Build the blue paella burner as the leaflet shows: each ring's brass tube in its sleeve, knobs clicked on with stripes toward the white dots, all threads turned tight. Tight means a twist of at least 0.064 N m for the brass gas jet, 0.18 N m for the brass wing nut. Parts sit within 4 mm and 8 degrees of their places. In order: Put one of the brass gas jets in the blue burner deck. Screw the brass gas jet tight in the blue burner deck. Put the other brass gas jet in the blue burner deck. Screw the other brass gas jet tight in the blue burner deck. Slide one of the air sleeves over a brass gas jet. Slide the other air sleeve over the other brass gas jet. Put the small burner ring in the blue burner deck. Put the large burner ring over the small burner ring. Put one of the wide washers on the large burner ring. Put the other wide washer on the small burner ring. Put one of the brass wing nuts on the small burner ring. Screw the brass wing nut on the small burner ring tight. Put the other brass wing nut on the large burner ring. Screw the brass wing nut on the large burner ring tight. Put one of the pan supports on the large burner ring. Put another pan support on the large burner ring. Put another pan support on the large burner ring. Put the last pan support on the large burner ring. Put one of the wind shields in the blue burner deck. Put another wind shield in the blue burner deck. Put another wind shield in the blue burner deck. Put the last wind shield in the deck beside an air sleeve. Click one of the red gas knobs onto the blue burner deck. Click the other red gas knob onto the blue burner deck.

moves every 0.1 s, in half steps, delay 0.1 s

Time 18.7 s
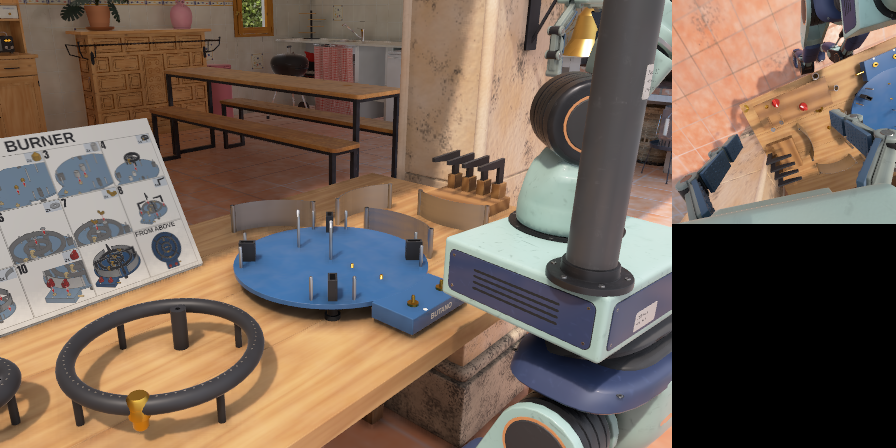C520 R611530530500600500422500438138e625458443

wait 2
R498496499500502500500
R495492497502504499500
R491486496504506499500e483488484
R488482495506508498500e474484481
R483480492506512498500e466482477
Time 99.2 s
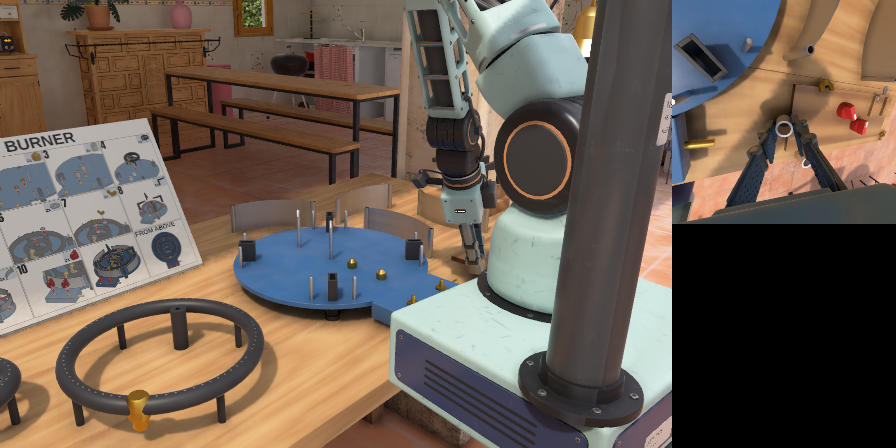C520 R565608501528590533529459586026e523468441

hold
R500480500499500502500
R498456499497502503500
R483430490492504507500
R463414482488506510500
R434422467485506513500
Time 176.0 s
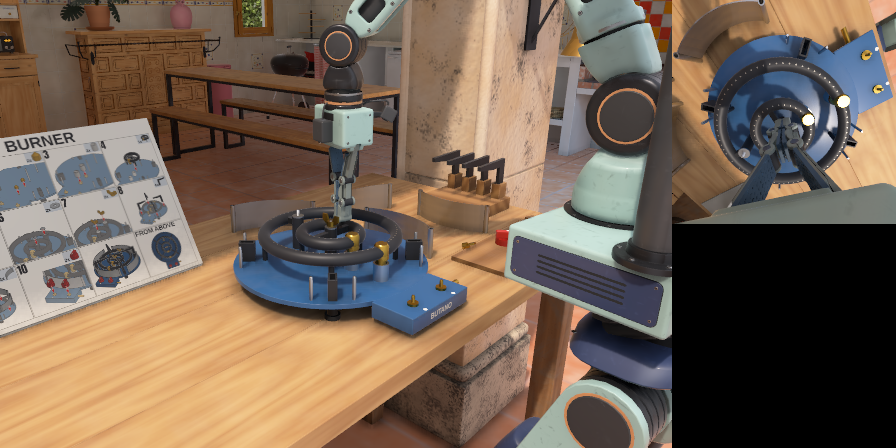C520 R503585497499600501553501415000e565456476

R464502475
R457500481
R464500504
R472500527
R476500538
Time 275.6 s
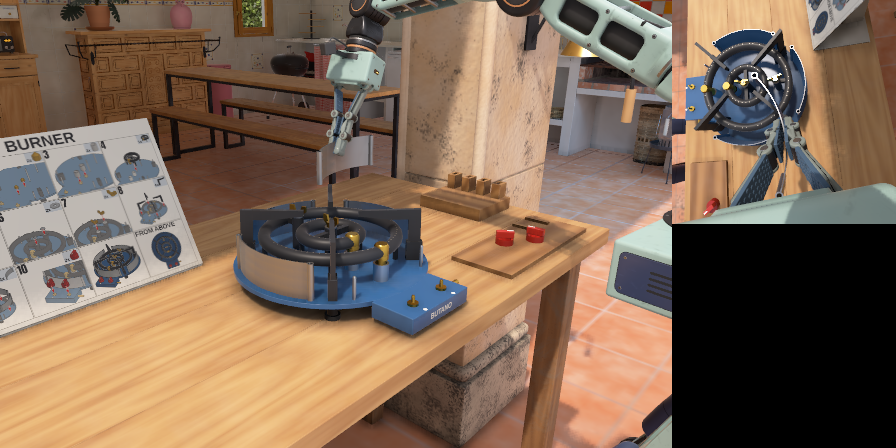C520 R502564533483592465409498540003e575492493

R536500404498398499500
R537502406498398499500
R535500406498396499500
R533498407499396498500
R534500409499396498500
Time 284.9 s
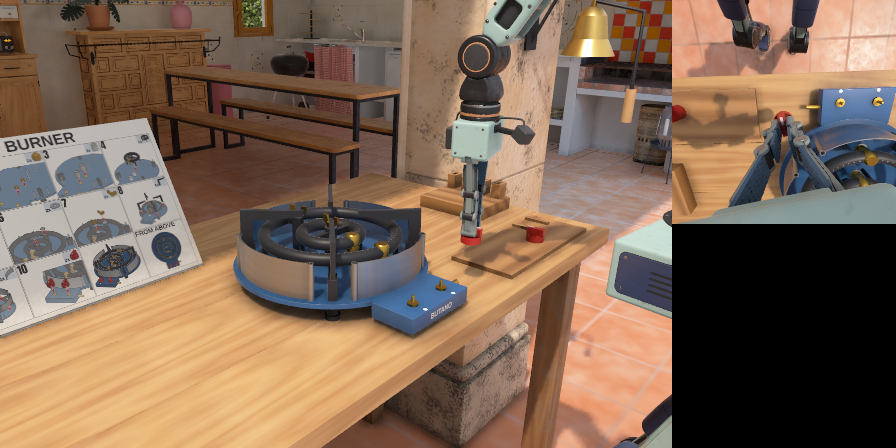C520 R554589486501600501444501417011e601451455

R436508410498524501500
R453512432499516502500
R473518464499508502500
R490520488498504501500
R498514499498502501500
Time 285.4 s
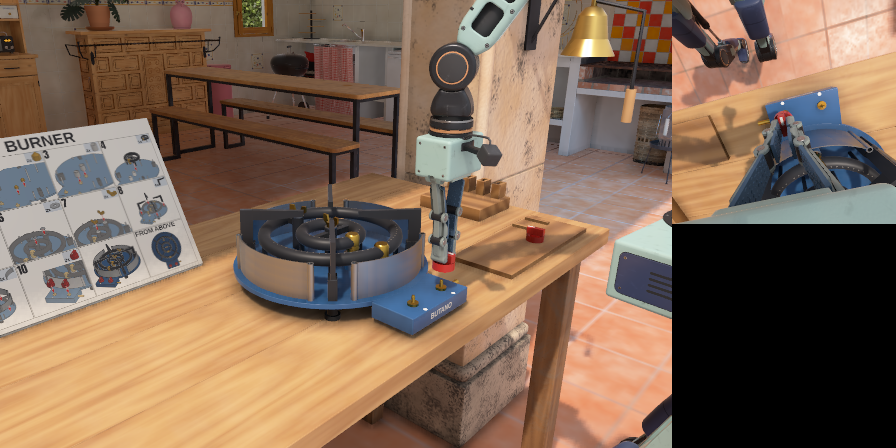C520 R541592468500600501432501427011e593453451

hold
hold
R500506500
R501514502502500501500
R502518501
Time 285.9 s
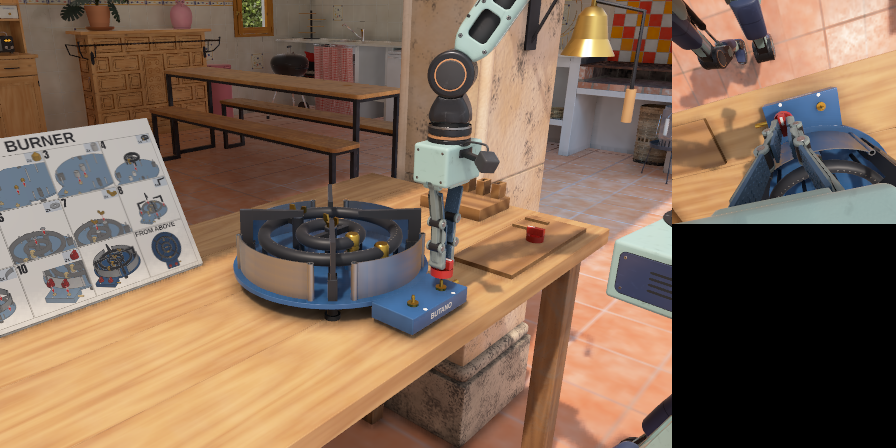C520 R541593468500600500431500428011e592454451

R502516499
R500510500
hold
hold
hold
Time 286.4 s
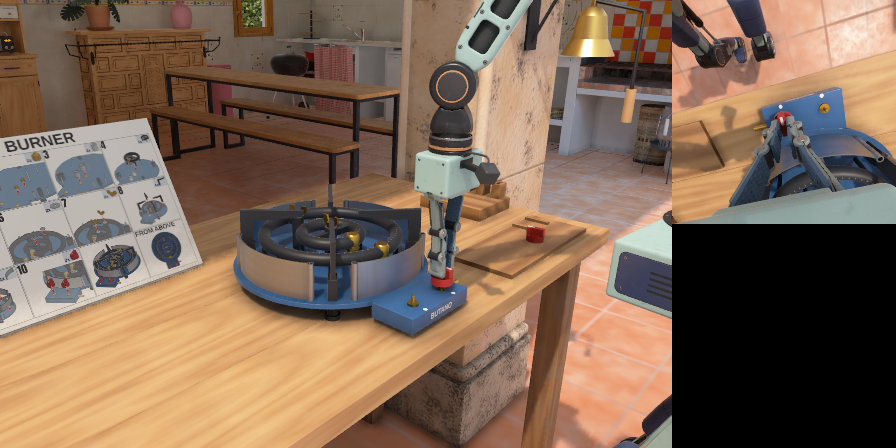C520 R542597468500600501431500428011e590455451

R500510500
R500520500
R500524500
R500524500
R500524500
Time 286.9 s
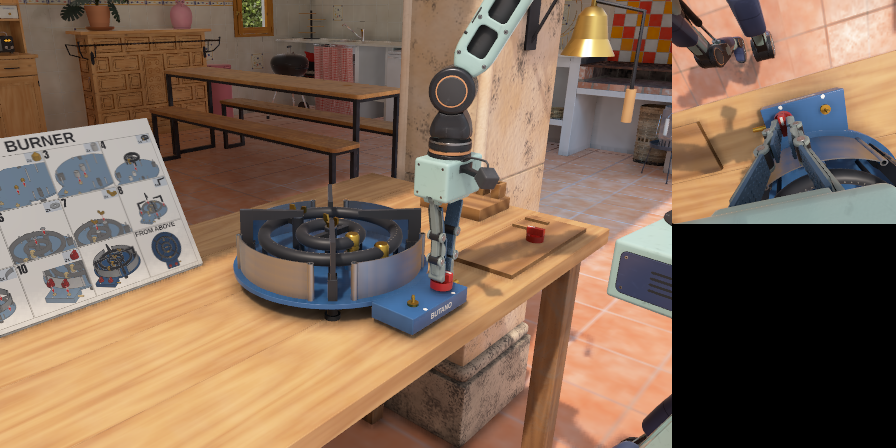C520 R541599468499600501431500427011e588456452

hold
R500516500
R500508500
R500500500
R500494500
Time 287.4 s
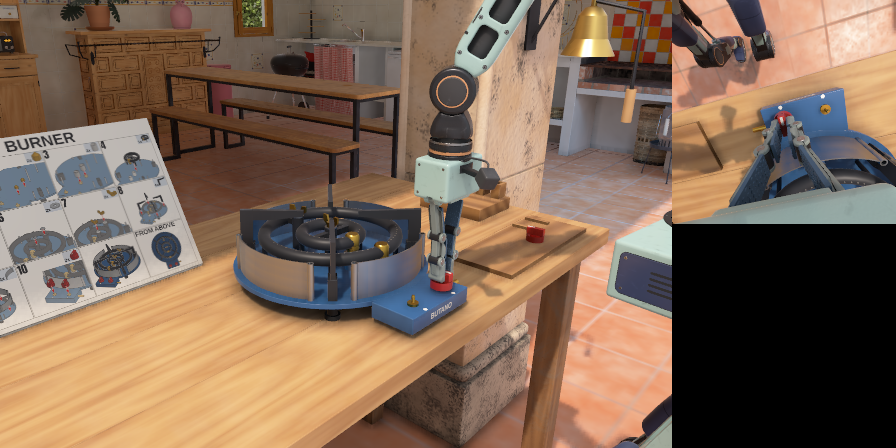C520 R541599468499600501431500427011e589456452

hold
hold
R500492500500500500515
hold
hold
R500500500
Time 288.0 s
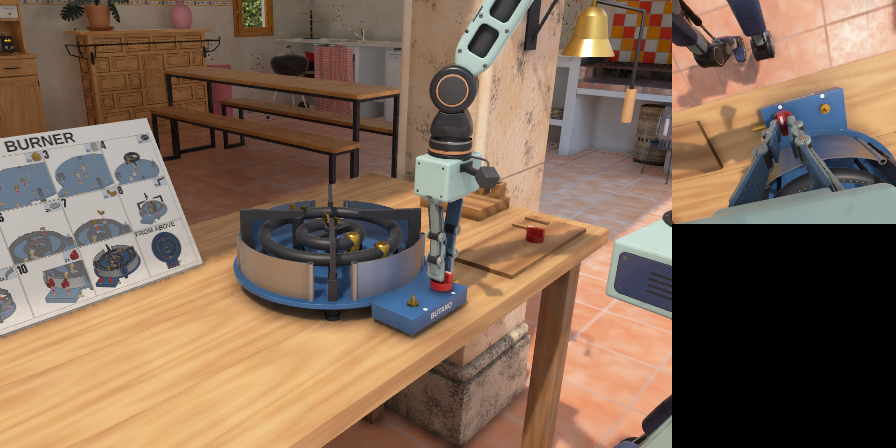C520 R541598468499600501431500427018e590455452

R500500500
R500484500
R503470503
R513470515
R528480531499498498500
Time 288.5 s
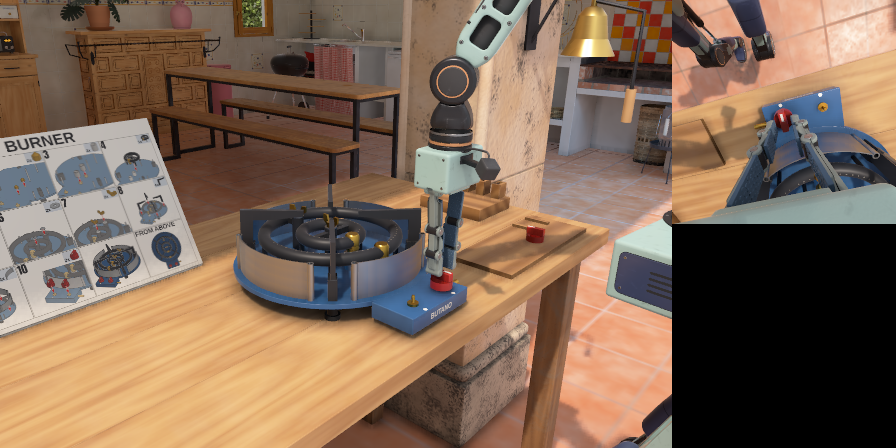C520 R542593468499600501431500427026e594453451

R549490554
R570496575500498500500
R580500589500496500500
R584502594
R584504596501496498500
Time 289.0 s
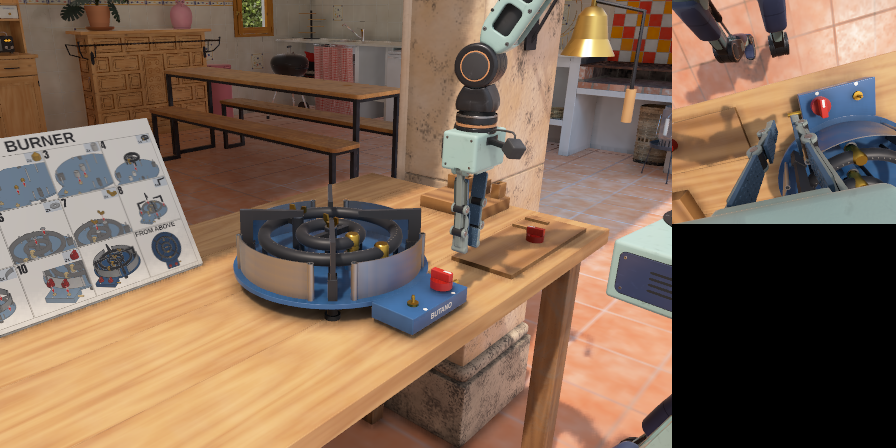C520 R556591484499600501433500426026e601451456

R586506594501496498500
R585506592502496499500
R586506594502496499500
R586506594501496498500
R584508594501496498500
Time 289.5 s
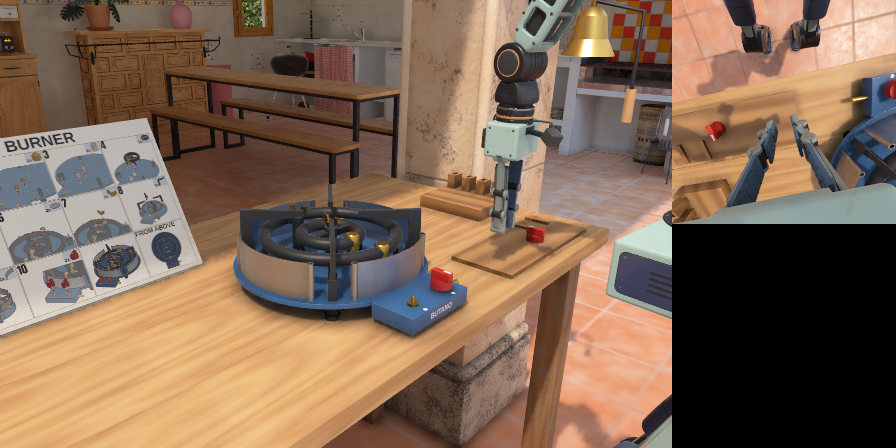C520 R582593513500600501436501423026e610452469

R581510593502496499500
R580512589502496499500
R567516572
R546520551501498498500
R523522529
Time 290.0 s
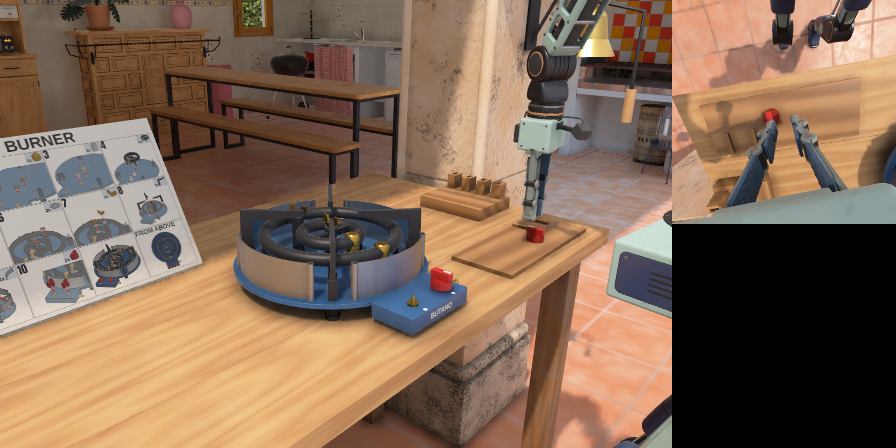C520 R602596536500600501438501421026e616458483

R507520508
R500512500
hold
hold
hold
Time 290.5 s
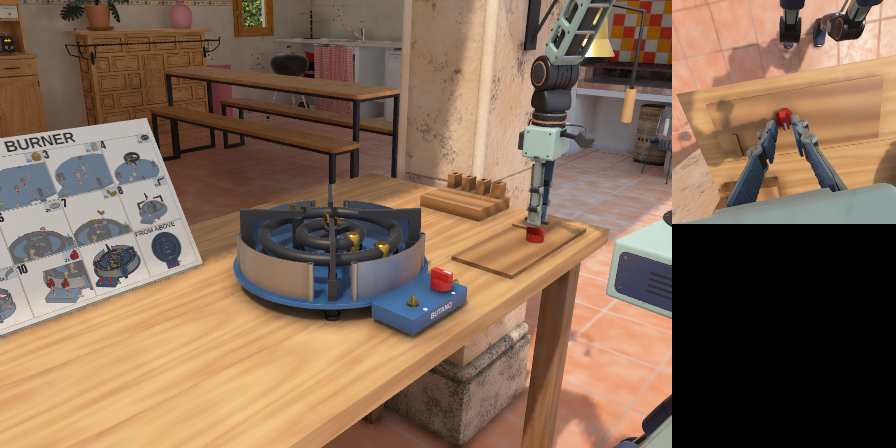C520 R604600538501600501439502421026e616460485

R500514500
R500528500
R500532500
R500524500501500502474
R500514500
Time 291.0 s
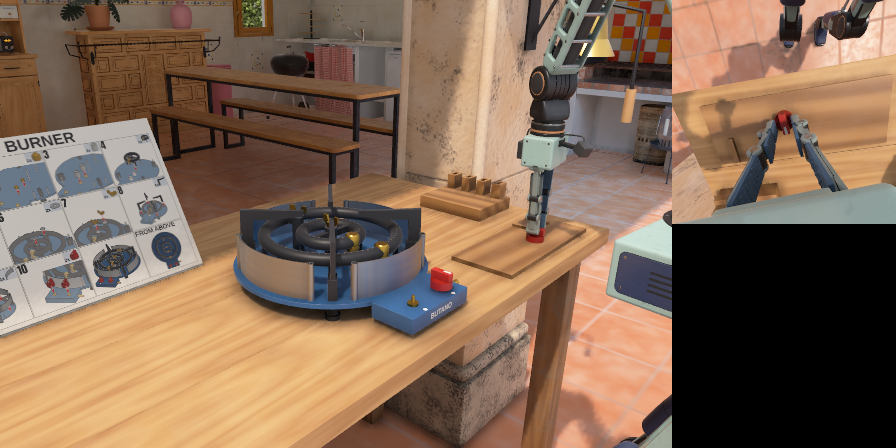C520 R604605538501600502439502421026e615462488

hold
hold
hold
hold
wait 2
R499478498500494500500
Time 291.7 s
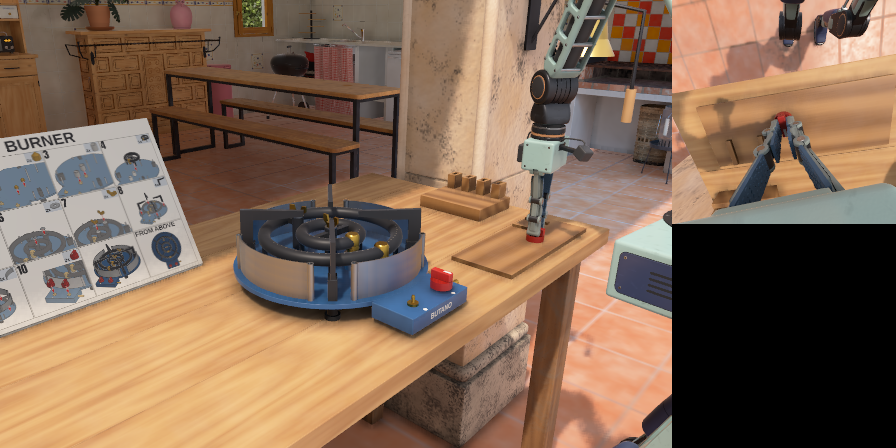C520 R604606538501600502439502421011e615463490

R496454495500486500500
R481434476500464500500
R460426455498440499500
R439436433498422499500
R423456416498414501500
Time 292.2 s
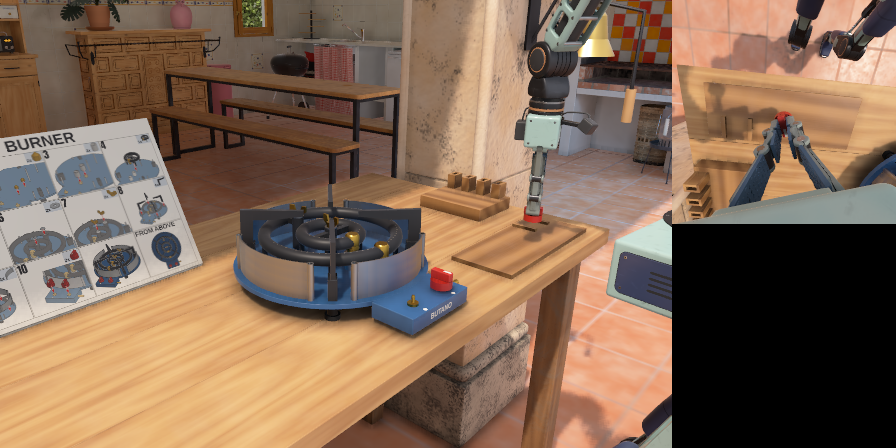C520 R598591531500600502469502405011e618455479

R417476408498408501500
R414488404498402501500
R412496405498400501500
R414500406498400501500
R417500408498400501500
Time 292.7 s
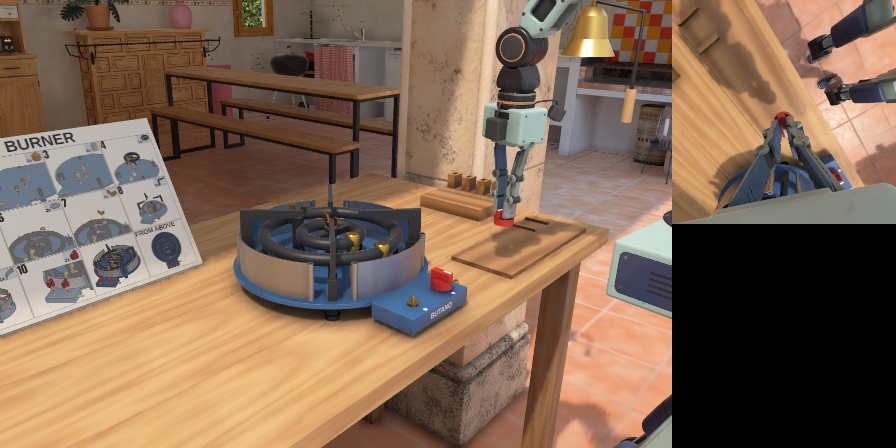C520 R573586503500600501563501422011e616449464

R417500408498400501500
R414502406498398501500
R414502406498400501500e464508498
R414502404498402501500
R414502404498404501500
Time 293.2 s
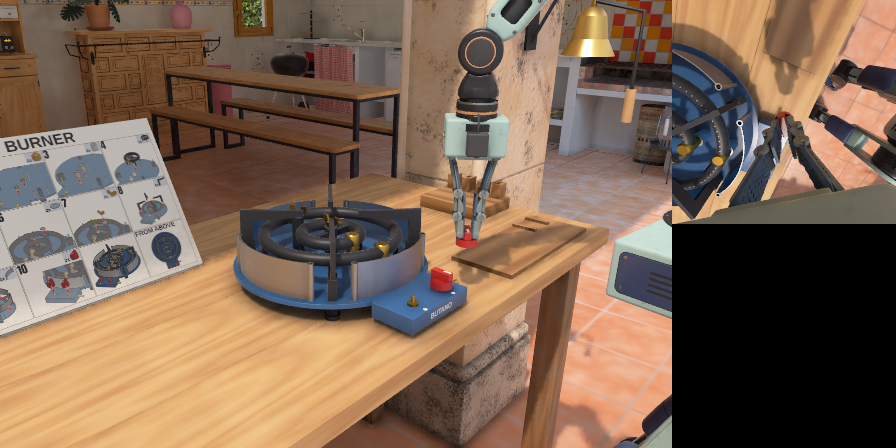C520 R550586477500600501600499506011e607451463

R412506407499410502500
R417510410498418501500
R429516423498432501500
R448522442499450502500
R472524469499474502500
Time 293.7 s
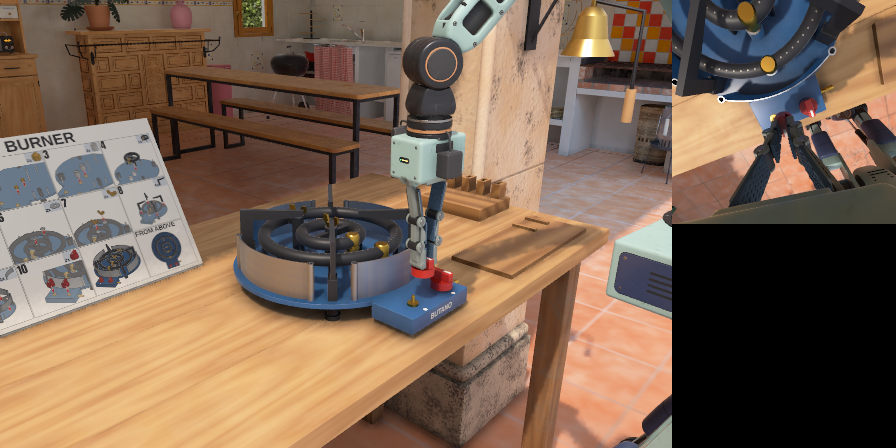C520 R531589456501600501575499567011e594457466

R491522490499490502500
R500514500
hold
hold
R500500500
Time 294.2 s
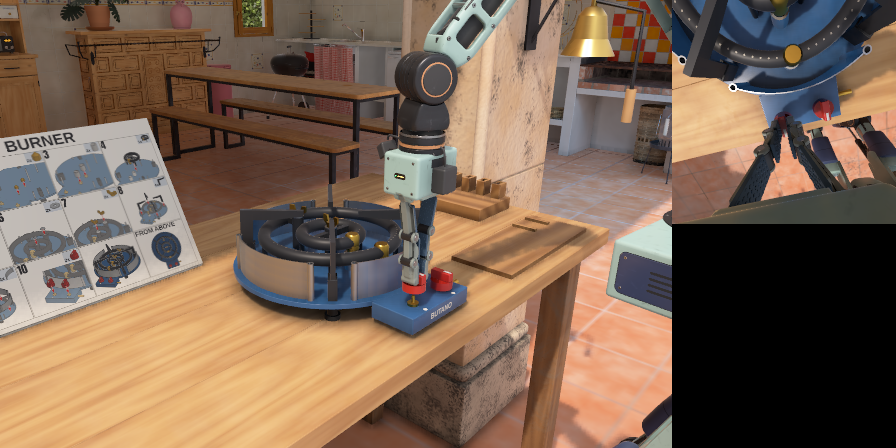C520 R529593453499600500569500573011e589460467

R500502500
R498508501
R499512502
R499516502501500502500
R500516500
R499510498
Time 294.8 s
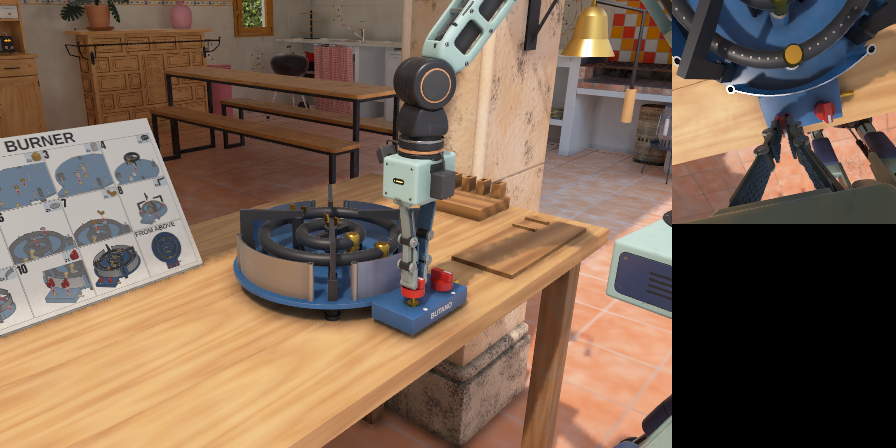C520 R529596454499600501569500573011e587461468

hold
hold
R501498498
R501490498
R500488500
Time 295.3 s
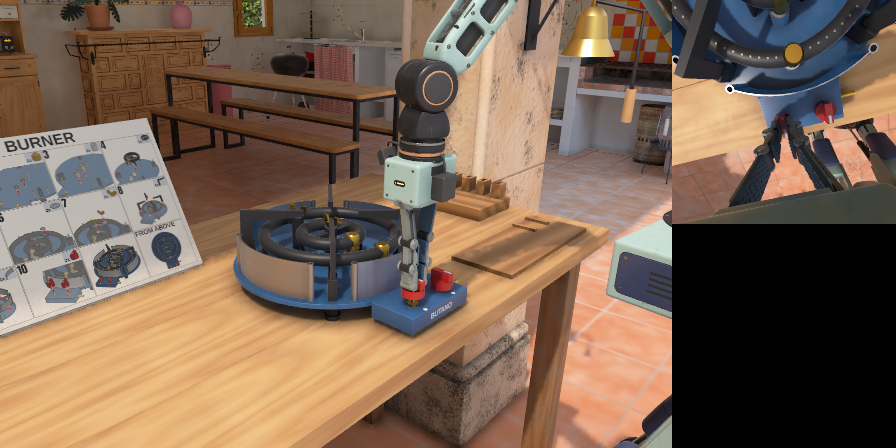C520 R529596454499600501569500573011e588461468

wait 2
R500500500
hold
R500502500
R499506498502500501500
R499512498
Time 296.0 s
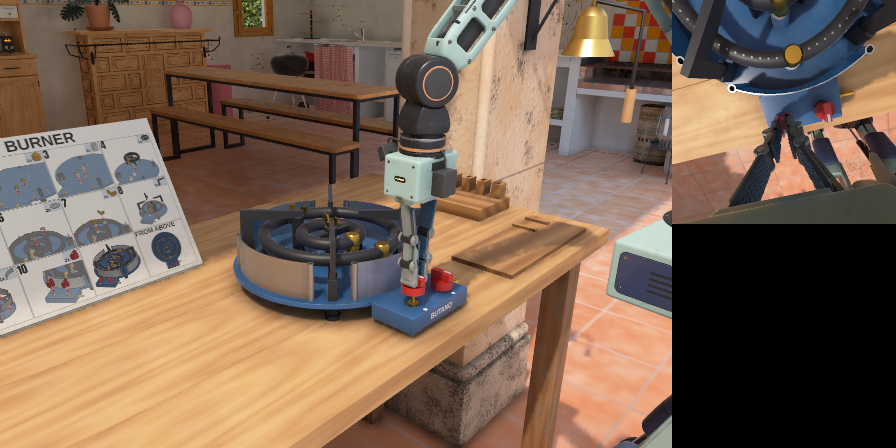C520 R529594454499600501569500573011e588461467

R500514500
R500510500
hold
hold
R500498500
R500490500
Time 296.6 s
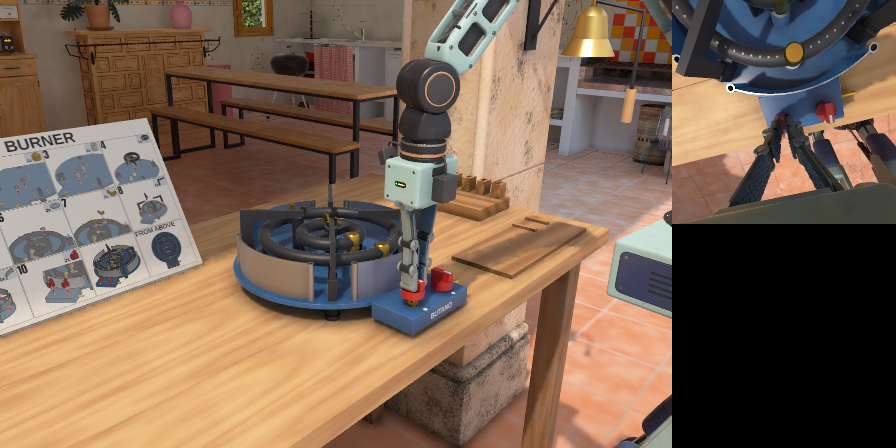C520 R529596453498600502569500573011e587461467

R500488500
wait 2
R500500500
hold
R502502499
R502506499
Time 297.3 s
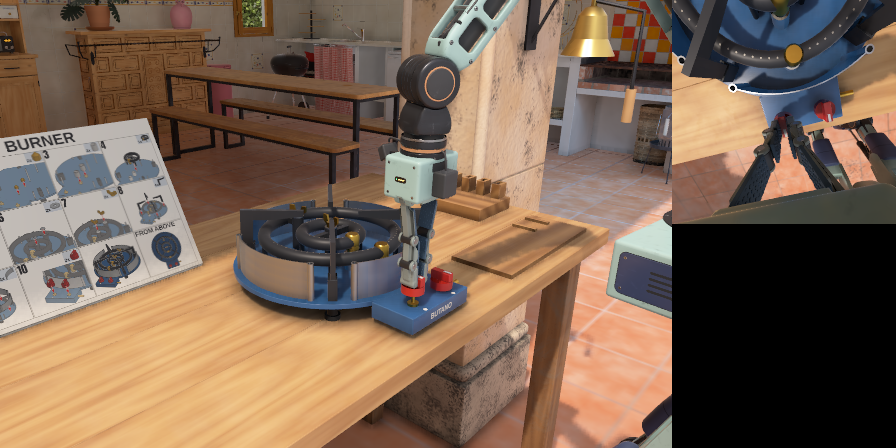C520 R529594453498600502569500573011e589460467

R502512499
R500514500
R500510500
hold
hold
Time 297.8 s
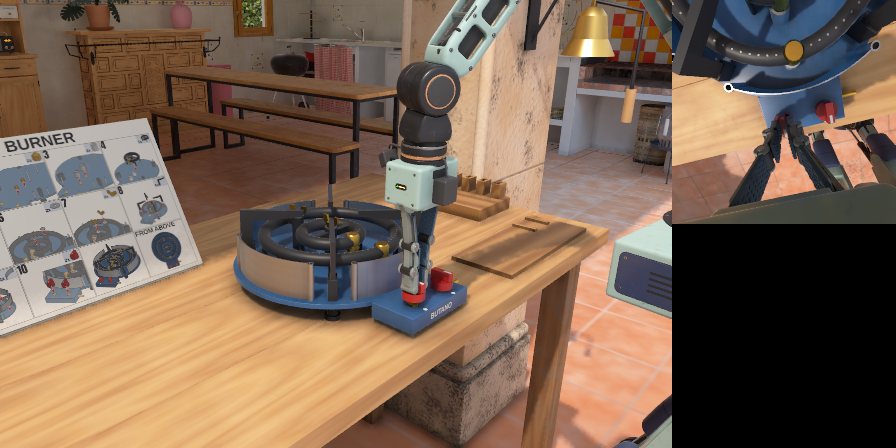C520 R529597453498600502569500573011e587461467

hold
R500510500
R500520500
R500524500
R500524500
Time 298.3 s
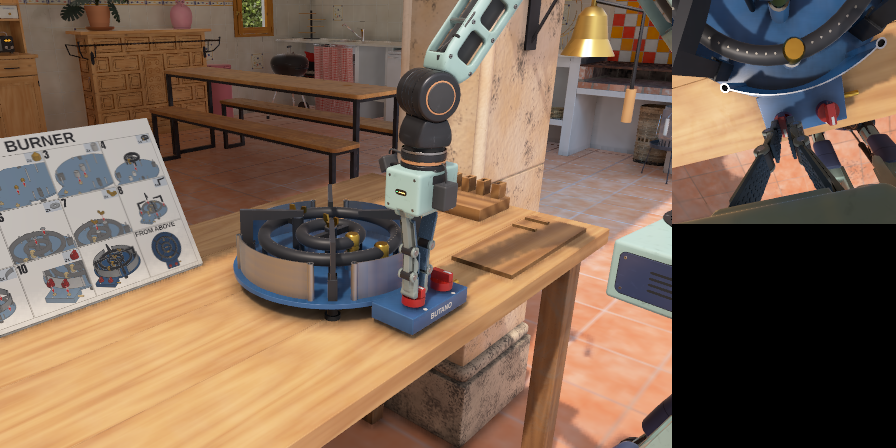C520 R529599453498600502569500573011e585462467

R500524500
hold
R500516500
R500508500
R500500500
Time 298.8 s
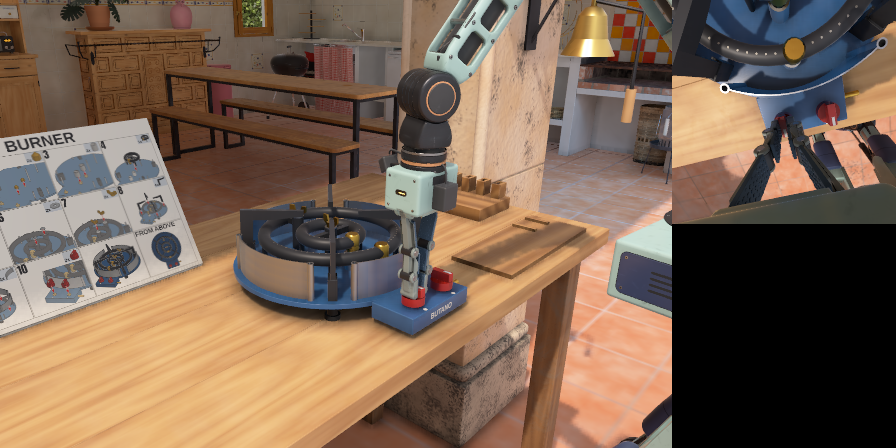C520 R529599453498600502569500573011e586462467

R500494500
R500492500
hold
hold
R500492500500500500515
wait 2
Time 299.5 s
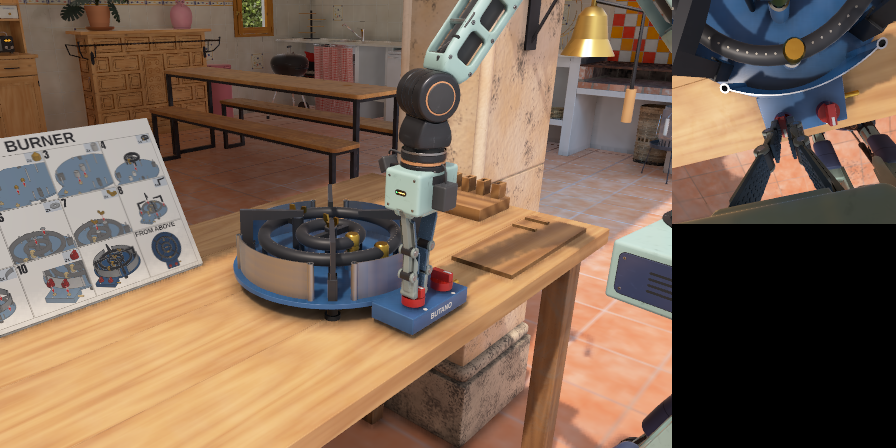C520 R529598453498600502569500573016e586462467

hold
R502492499
R502474499
R500448500
R498424501
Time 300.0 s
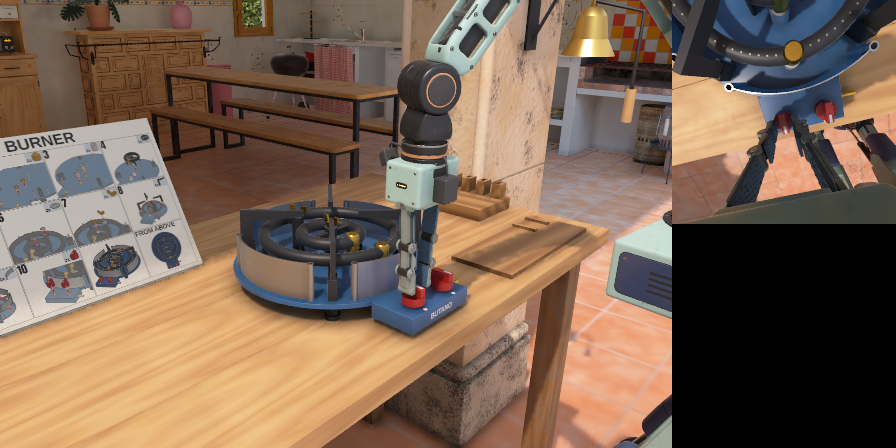C520 R529594453498600502569500573026e591459466

R497408505500500500534
R493400512
R483406526
R470428540
R465450546
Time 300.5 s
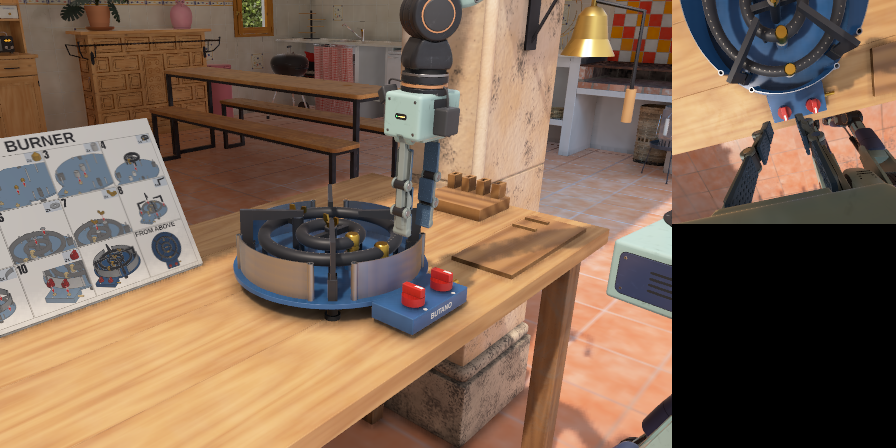C520 R526569457497600502569501573054e602452463

R472470539
R483484526
R491494513
hold
hold
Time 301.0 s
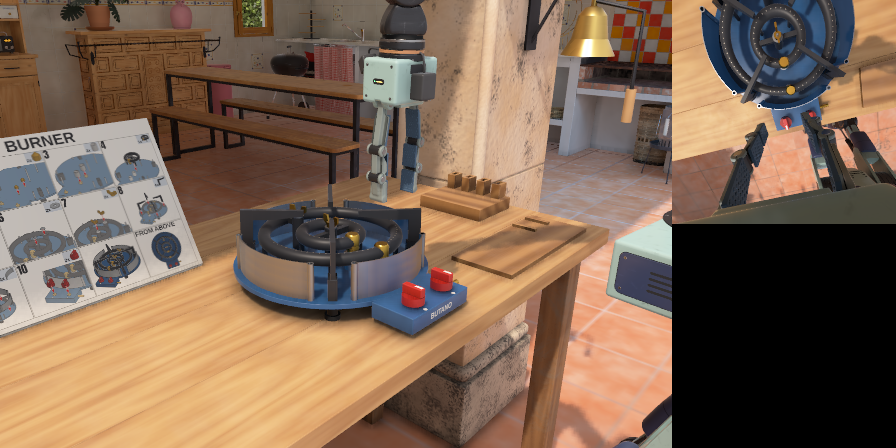C520 R521563464498600501569500573060e601454465

hold
hold
hold
hold
hold
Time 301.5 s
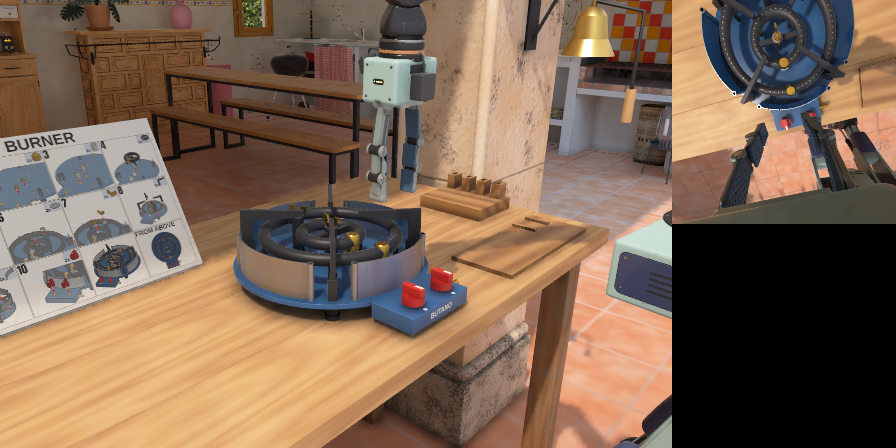C520 R521563464498600502569500573060e601454465

hold
hold
hold
hold
hold
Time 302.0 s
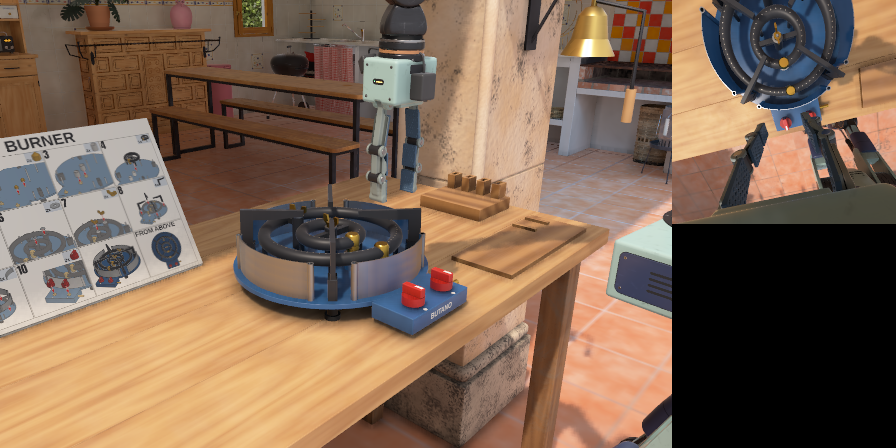C520 R521563464498600502569500573060e601454465

done
